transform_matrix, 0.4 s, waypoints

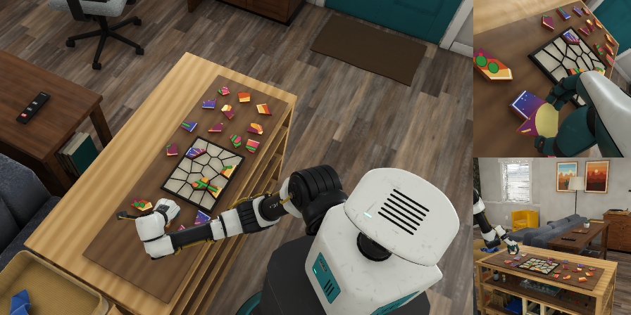R 341 -478 80, -1 -2 -100, -58 -81 2, 46, tips 15 14 124, 24 77 125, 6 73 125, -10 43 56, -22 42 51. Base. Camera 359 170 1428, -21 -50 -84, -93 37 2
matrix: 0.813 -0.583 -0.007 0.341 -0.583 -0.813 -0.016 -0.478 0.004 0.017 -1.000 0.080; gripper: 0.046; thumb: 0.015 0.014 0.124; index: 0.024 0.077 0.125; middle: 0.006 0.073 0.125; ring: -0.010 0.043 0.056; little: -0.022 0.042 0.051
base: 0.000 0.000 0.000

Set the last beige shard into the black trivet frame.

matrix: 0.671 -0.741 -0.007 0.229 -0.741 -0.671 -0.017 -0.590 0.008 0.016 -1.000 0.080; gripper: 0.031; thumb: 0.015 0.026 0.123; index: 0.023 0.072 0.125; middle: 0.006 0.066 0.123; ring: -0.011 0.043 0.056; little: -0.021 0.041 0.051
